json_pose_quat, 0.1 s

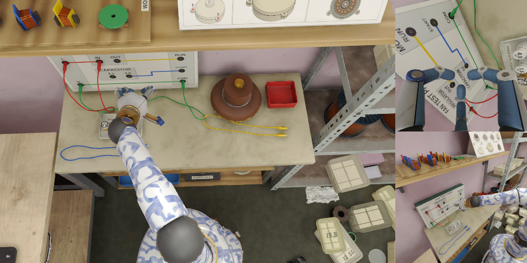R 570 113 204, 76 -10 -64, -23 88 -41, 27, tips 0 -21 133, 18 11 133, -19 11 133. Base. Camera 55 -16 1129, 36 -4 -93, -13 -99 -1
{"arm": {"position": [0.570, 0.113, 0.204], "rotation": [0.398, -0.195, 0.884, -0.145], "gripper": 0.027, "thumb": [0.000, -0.021, 0.133], "index": [0.018, 0.011, 0.133], "middle": [-0.019, 0.011, 0.133]}, "base": [0.000, 0.000, 0.000]}

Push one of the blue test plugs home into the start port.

{"arm": {"position": [0.548, 0.141, 0.160], "rotation": [0.297, -0.131, 0.939, -0.114], "middle": [-0.018, 0.011, 0.133]}}
